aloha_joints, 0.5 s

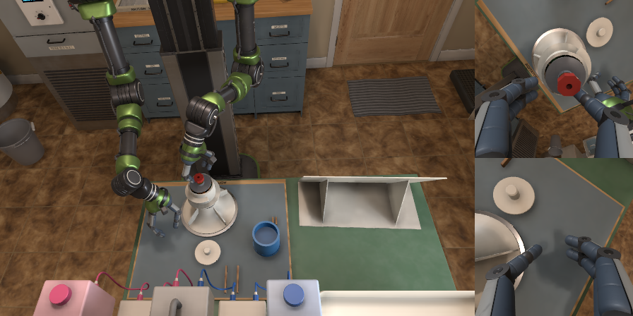R joints -6 7 79 38 -83 47, 564 -96 889, 46 11 -88, 54 -82 18, 36, tips 0 -27 145, 12 26 147, -12 26 147. L joints -25 -5 120 10 -76 166, 438 36 1040, 0 0 -100, 77 -64 0, 53, tips 0 37 146, 12 -32 147, -12 -32 147. Torso joints 788. Base. Camera 1101 234 1983, -60 -6 -80, 2 100 -9
[-0.431, -0.086, 2.095, 0.173, -1.328, 2.903, 0.42, 0.000, 0.037, 0.146, 0.012, -0.032, 0.147, -0.012, -0.032, 0.147, -0.099, 0.117, 1.383, 0.662, -1.453, 0.816, 0.28, 0.000, -0.027, 0.145, 0.012, 0.026, 0.147, -0.012, 0.026, 0.147, 0.788, 0.000, 0.000, 0.000]

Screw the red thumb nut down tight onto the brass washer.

[-0.330, -0.149, 2.154, 0.231, -1.343, 2.815, 0.36, 0.000, 0.030, 0.145, 0.012, -0.032, 0.147, -0.012, -0.032, 0.147, -0.100, 0.123, 1.372, 0.662, -1.450, 0.815, 0.29, 0.000, -0.027, 0.146, 0.012, 0.026, 0.147, -0.012, 0.026, 0.147, 0.788, 0.000, 0.000, 0.000]
